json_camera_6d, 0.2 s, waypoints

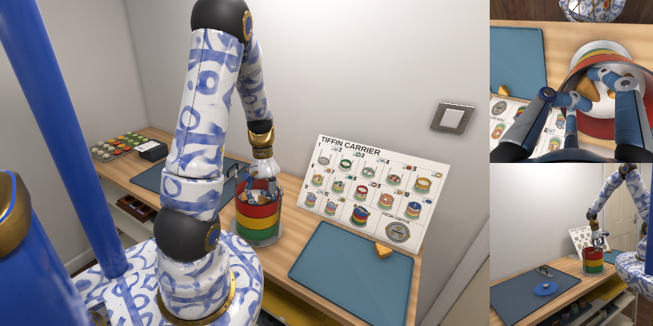R 69 122 763, 11 95 30, -44 -22 87, 46, tips 0 23 115, 31 17 148, -31 18 147. Base. Camera 648, 0 -87 -50
{"arm": {"position": [0.069, 0.122, 0.763], "rotation": [-0.893, 0.222, -0.392, -0.437, -0.222, 0.871], "gripper": 0.046, "thumb": [0.000, 0.023, 0.115], "index": [0.031, 0.017, 0.148], "middle": [-0.031, 0.018, 0.147]}, "base": [0.000, 0.000, 0.000]}

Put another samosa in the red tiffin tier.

{"arm": {"position": [0.069, 0.135, 0.770], "rotation": [-0.893, 0.223, -0.391, -0.437, -0.224, 0.871], "gripper": 0.031, "thumb": [0.000, 0.023, 0.115], "index": [0.020, 0.016, 0.145], "middle": [-0.020, 0.017, 0.145]}, "base": [0.000, 0.000, 0.000]}
